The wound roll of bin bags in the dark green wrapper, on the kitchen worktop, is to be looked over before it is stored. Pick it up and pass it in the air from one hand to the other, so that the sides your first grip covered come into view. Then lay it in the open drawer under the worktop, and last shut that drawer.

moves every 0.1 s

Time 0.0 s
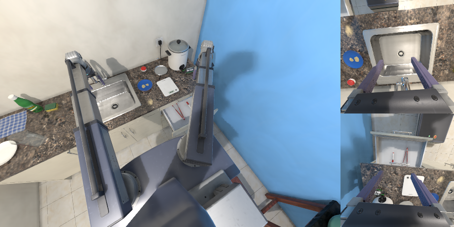C562 R555671424500600500412500453080e550608400 L362671401500600500412500453080e374608379

R500499499500500500490 L500499499
R499499503501503500500 L506499501500501499500
R499499510501507499500 L515499503501502497500
R499499519502511498500 L526499506501504495500
R499499526503515498500 L535498509502506493500
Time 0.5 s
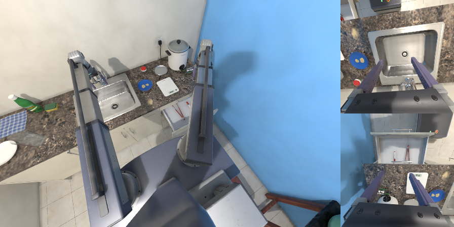C562 R555671430502600502407502463070e549608403 L369671403505600501410504457080e376608379

R499498529504518498500 L542498511502507492500
R499498530505519497500 L544497511502508492500
R499498530505519497500 L544497510503507492500
R498498530505519498500 L543496511503507492500
R498497530505519499500 L543495511503507492500
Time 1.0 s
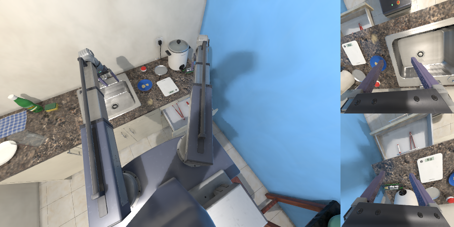C562 R555671443507600507401507492070e546608414 L389670408517599503407517467080e388608382

R499497531506519499500 L544495511503508491500
R499497531506519499500 L543494510503507491500
R498497530506519499500 L543494510504507492500
R498496530506518499500 L543493511504507492500
R498497530506518499500 L543493511504507492500
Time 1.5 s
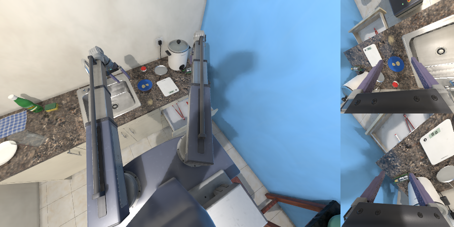C562 R554670461513598514404508528070e544608426 L413668414532595506407533482080e399608386

R499496530507519500500 L543492511504506492500
R499496530507519500500 L543492510505506492500
R499496530507518500500 L542491510505507492500
R498496530507518500500 L543491510505507492500
R498496530507518501500 L543491511505506492500
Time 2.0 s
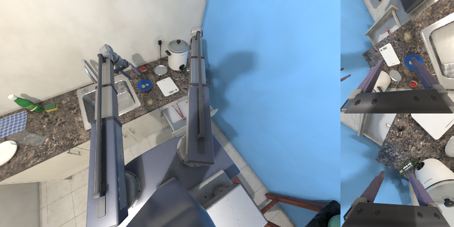C562 R554669475518596520417504555070e540608437 L432664419544589508411544494080e411608389

R498495530508518501500 L543490511505506492500
R499495530508518501500 L542489510505506492500
R498494530508518501500 L542488510505506492500
R498494530508518502500 L542488510506506492500
R498494529508517502500 L543488511506506493500
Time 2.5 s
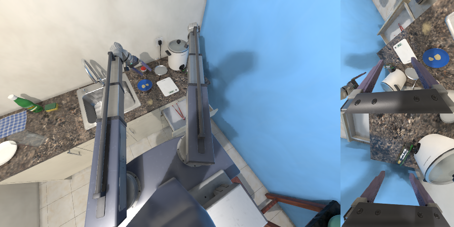C562 R554667492523594526441492580070e537608449 L456659425557581510418557509080e423608393

R498494530509517502500 L543487510506506492500
R498494530509517502500 L542487510506506492500
R499494528509517503500 L540487510506505493500
R499494526508515503500 L538488509506505493500
R499495521507513502500 L530489506505504494500
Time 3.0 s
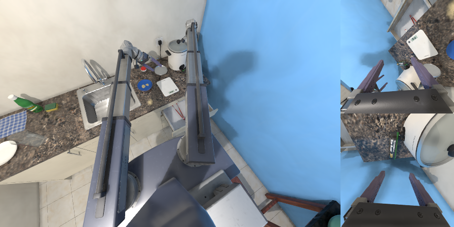C562 R553665507528591532466478591070e535608460 L477654430567573511427564522080e435608397

R498495516505510501500 L523491505504503495500
R498496509503506501500 L514493502503501497500
L506496500
R499497499501500500500
hold
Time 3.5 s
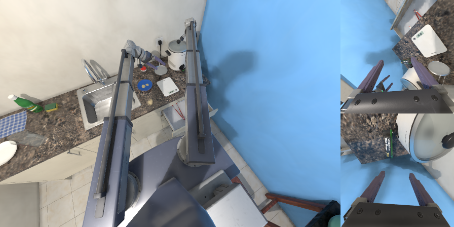C562 R553665510529590533473474593070e533608464 L482653431570570513429566525080e439608398

hold
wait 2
R500499499 L499500498
R500503498e500505500 L499504498e499505501
R500509498e500511500 L499509499e500511501
R499514498e500516500 L499515499e500516501
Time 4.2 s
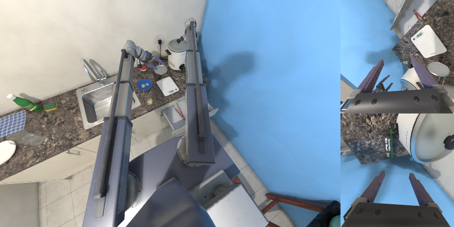C562 R553665510529590534473474593070e534607464 L482652432570570513429566525080e439607398

R499519499e500520501 L499520499e500520501
R499524499e501523502 L499524498e501523501
R499528499e502524504 L500528498e503524501
R500528499e502524503 L500528498e503524501
R500527499e501524502 L499527499e502524501
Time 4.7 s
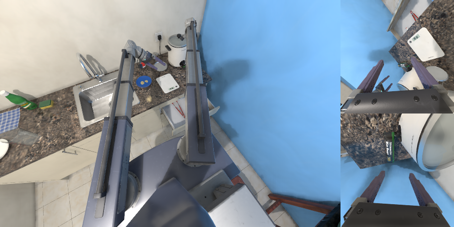C562 R553665510528590532473475593070e534608465 L482653431569571512428565525080e440608398

R499528498e501524501 L499527499e501524501
R499527498e500524501 L499527499e501524501
R499527498e500524500 L499526498e500524501
R499526499e500524500 L499525498e500524500
R499526499e500524500 L499525498e500524500
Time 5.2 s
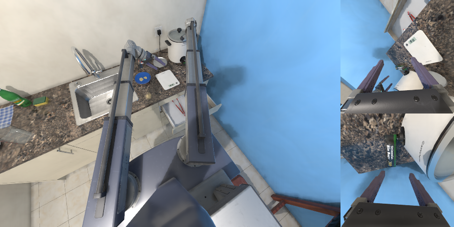C562 R553665510528590532473475593070e534607465 L482653431569571512428565525080e440607398

R499527499e501524501 L499527499e501524501
R500527498e501524501 L499527499e501524501
R500527498e500524501 L500526499e501524501
R499527499e500524501 L500526498e500524500
R499527499e500524501 L499526498e500524500
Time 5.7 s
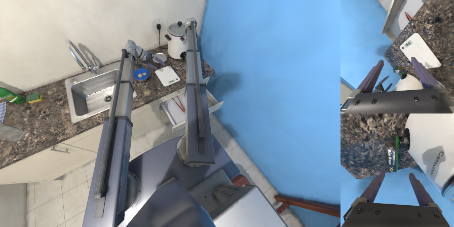C562 R553665510528590532473475593070e534607465 L482653431569572512428565525080e440607398

R499526499e500524501 L499525498e500524500
R500527498e500524501 L499526499e500524501
R499527499e500524501 L500526499e501524501
R499526499e500524500 L500525499e500524501
R499523499e498524498 L499522499e498524500
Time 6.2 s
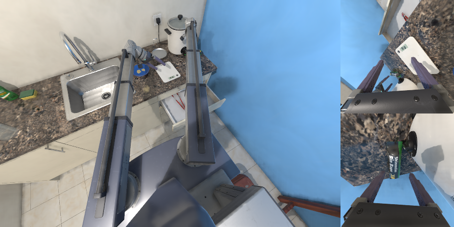C562 R553665510528590532473475593070e534607465 L482653431569571512428565525080e440607398

R500518498e498522497 L499517498e497522500
R499511498e498514498 L499510498e498514500
L500503498
hold
hold
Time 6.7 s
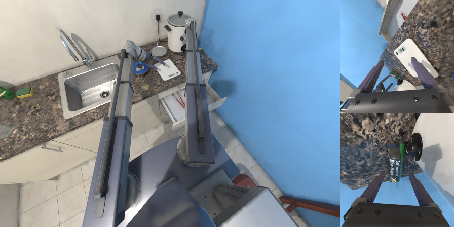C562 R553665510529590533473474593070e533608464 L482653431570570513429566525080e439608398

R500498499
L499499499
hold
R499498500500499500500
R498498503500496500500
R497498504500495500500
hold
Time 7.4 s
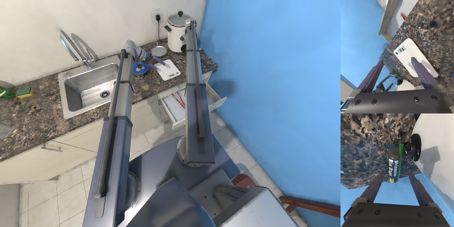C562 R553665512528590534469474591070e534608465 L482653431570570513429566525080e439608398

hold
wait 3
R499502499e500505500 L500503499e500505501
R499510499e500512500 L500510499e500512501
R500519499e500519501 L500520499e501519501
R500525499e501524502 L499526499e501524501
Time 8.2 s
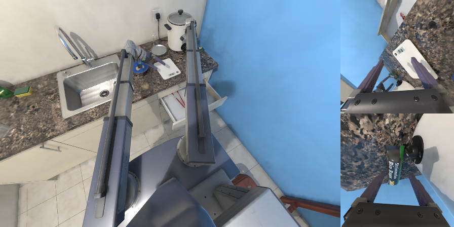C562 R553665512527590535469474591070e534608465 L482653432570570513429566525080e439608398

R500528499e502525503 L499528499e502525501
R499527499e501524502 L499527499e501524501
R499522499e499524499 L499522498e499524500
R499515499e498519497 L499515498e498519500
hold
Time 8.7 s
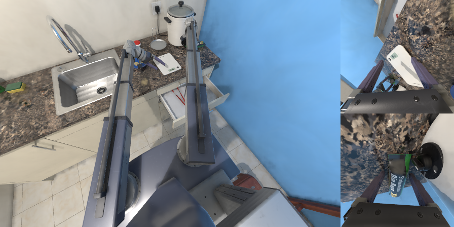C562 R553665512527590534469475591070e534609465 L482653431570571513429566525080e439609398

R500498499 L500499499
hold
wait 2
R499498498500500500460
R499497498500500500460
R499497499500500500460
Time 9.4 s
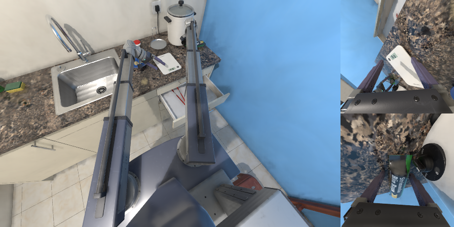C562 R553665512527590535469474591066e534608465 L482653431570570513429566525080e439608398

hold
R500497499500500500460
R500498498500500500460
R500498499500500500490
R500498499500500500490
R501497496502500500490
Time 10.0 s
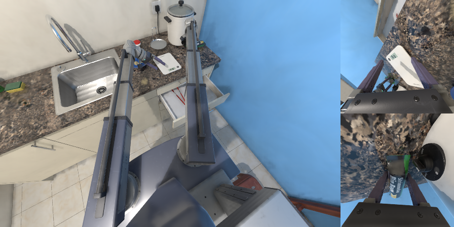C562 R553665512528590535468474591049e534608465 L482652431570570513429566525080e439608398

R503494490506500502500
R504492485508500503500
R505491483508500503500
R503492488506500502500
R502494493
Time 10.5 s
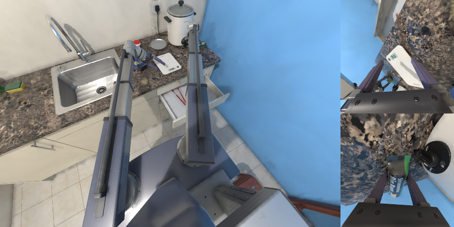C562 R554663507524586544470463588049e537608454 L482652431570570513429566525080e439608398

hold
hold
R499496499
R499492498e499496499 L499494498e500496501
R499485498e499488499 L499486498e500488500
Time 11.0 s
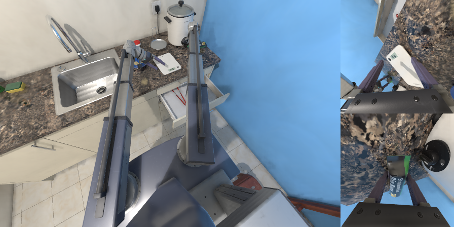C562 R555663506524586545470463588049e538609453 L482653431570570513429566525080e439609398

R499476498e498480499 L499477499e499480501
R499469499501500499500e498476497 L500471499e498476501
R499466499e497475496 L500468499e497475500
R499467499e498476496 L500468498e498476500
R500469499e500476498 L499470498e498476500
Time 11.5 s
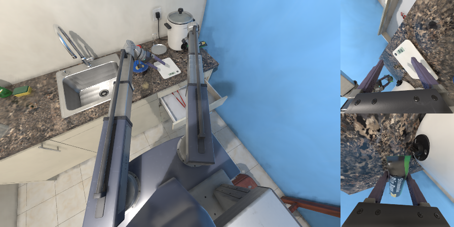C562 R554662506525585546469462587049e537610452 L482652431571569513430567525080e439610398

R500473499e501476501 L499475499e501476501
R500481498e502481503 L499483499e502481501
hold
hold
hold
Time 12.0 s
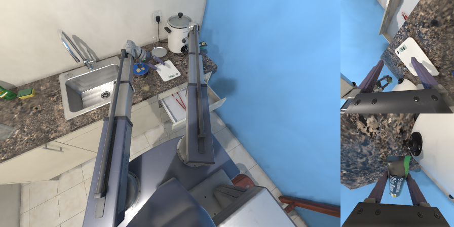C562 R555662506524586545470463588049e537608453 L482653431570570513429566525080e439608398

R499496487502499501500
R499494473503496502500
R500493457505494503500
R500492448506493505500 L500497498
R500492443506492506500 L504498499
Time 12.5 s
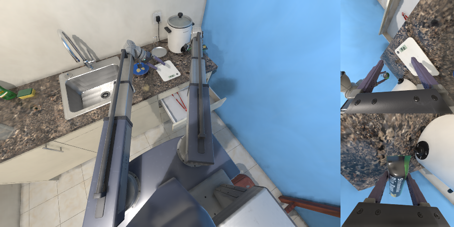C562 R554661489515583553465454582049e541608434 L482652431570570513429566525080e439608398

R500491443506491506500 L509499499
R499492442506491507500 L516500499499501501500
R499492442505491507500 L520500499
R499492442505491508500 L525500500499501501500
R498492442504491508500 L529500501499500501500
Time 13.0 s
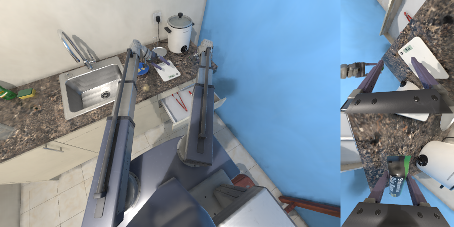C562 R554658461496579562459442571049e550608401 L492653432569571511429566525080e447608399

R499492441503491509500 L534501501499501501500
R499492441503490509500 L537501500498501501500
R499491441502490510500 L541501501498501502500
R498492442501490510500 L544502501
R498492441500490510500 L548502501499501502500
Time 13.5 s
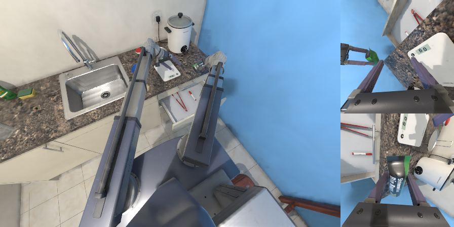C562 R553655432472574562459433561049e560608373 L512655433567574508427564524080e465608402

R498492442500491509500 L550502501498501502500
R498492444499491509500 L553502502498501502500
R498492447498491509500 L556502502498501502500
R499493454498492508500 L556502502498501502500
R499494461498493506500 L557502503498501502500
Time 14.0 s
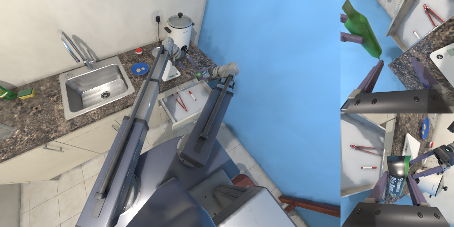C562 R552652407453569555461428556049e568608352 L539656434564576504425562523080e490608406

R499495471498494505500 L556502502498501502500
R499496480498496503500 L555502502499501502500
R499497489 L551502502499501502500
L546501502499501502500
R499498499500500500500 L536501501499501501500
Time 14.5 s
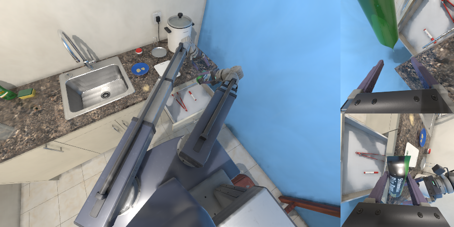C562 R552651399447568551461427556049e570608346 L565658435561579501423559523080e516608410

L525500500
L513499500
L504498500500500500500
hold
hold
hold
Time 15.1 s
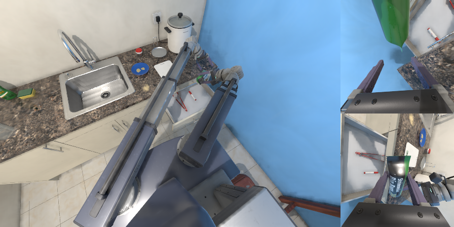C562 R552651400447568551461427556049e570608346 L571658435561579500423559523080e522608411

L495499488
L491500476499499501500
L487500464498498501500
L486500460498497501500
L486500461499498501500
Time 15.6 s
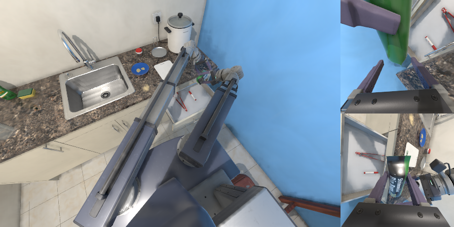C562 R552651400447568551461427556049e570608346 L566659421559580500421558520080e519608400

L488501466499498502500
L491500475
L494500483
L497499491
hold
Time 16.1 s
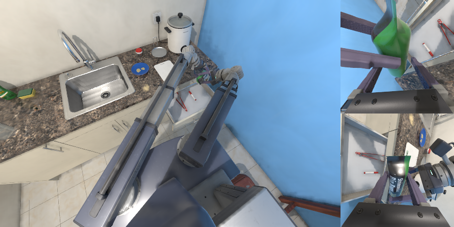C562 R552651400447568551461427556049e570608346 L562659412558581501420557518080e516608388

hold
L499499500500500500460
L499499500500500500460
L499499499500500500460
L499498499
hold
L499498500500500500460
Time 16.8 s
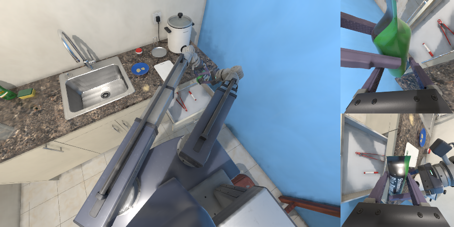C562 R552651400447568551461427556049e570608346 L562659412558581501420557518063e516608388

L499499500500500500460
L499499500500500500460
L499499499500500500490
L499498499500500500490
L499498499500500500490
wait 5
R499498500500500500531
hold
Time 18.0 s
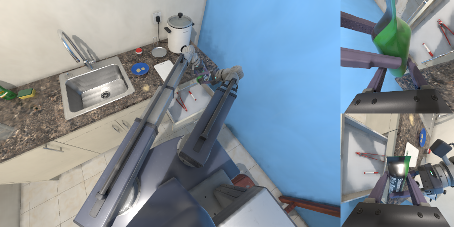C562 R552651400447568551461427556049e570608346 L562659412558581500420557518053e516608388

hold
hold
hold
hold
hold
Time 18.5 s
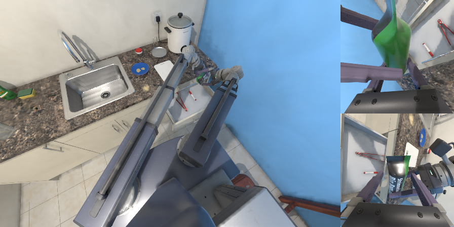C562 R552651400447567551461427556080e570608347 L562659412558581500420557518053e516608388

hold
R500498498501500500500 L499499500500500500500
R503492495503500503500
R508484491506500506500
R515474485510500510500
R521468480513499512500
